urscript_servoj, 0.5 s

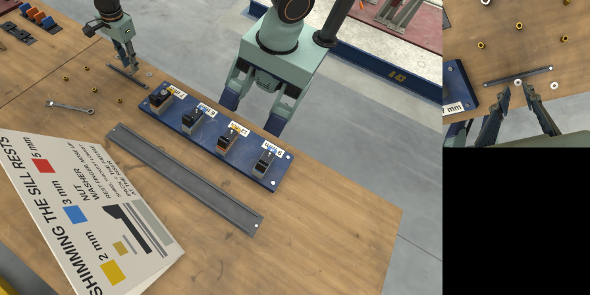R joints 45 39 -8 97 7 45 -57, 352 -404 50, -1 1 -100, 0 -100 -1, 33. Torso joints 381. Base. Camera 752 194 689, -43 -20 -88, -55 83 8
servoj([0.7923, 0.6767, -0.1398, 1.6951, 0.1194, 0.7919, -0.9875])
rq_move(194)
set_torso([0.381])
set_base([0.000, 0.000, 0.0000])

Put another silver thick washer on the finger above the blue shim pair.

servoj([0.8006, 0.6937, -0.1398, 1.6878, 0.1195, 0.7729, -0.9949])
